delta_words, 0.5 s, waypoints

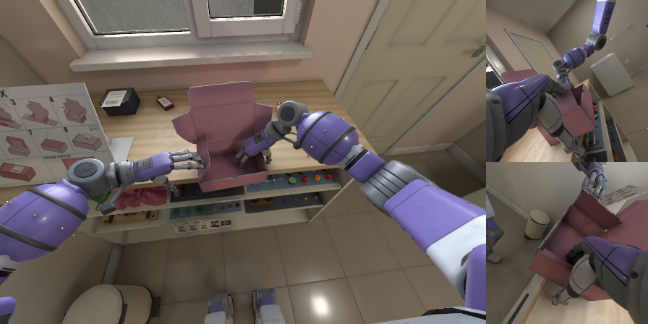R 44 512 366, 2 100 2, -99 3 -15, 82, tips 15 -2 125, 21 95 125, 4 96 125, -12 96 122. L -165 445 270, 57 80 22, -74 61 -29, 96, tips 15 21 118, 21 -106 124, 4 -107 124, -13 -108 120. Base. Head -6 54. Camera 1391, 0 81 59, 100 0 0

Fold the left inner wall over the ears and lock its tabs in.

R right 3 down 13 near 3 tipnear 1 tipright 3 open 3t500500500i500501500m500507501r500500500 L right 36 down 4 away 18 tipnear 1 cw 5 tipleft 2 close 20t500483506i500522502m500522501r500522501
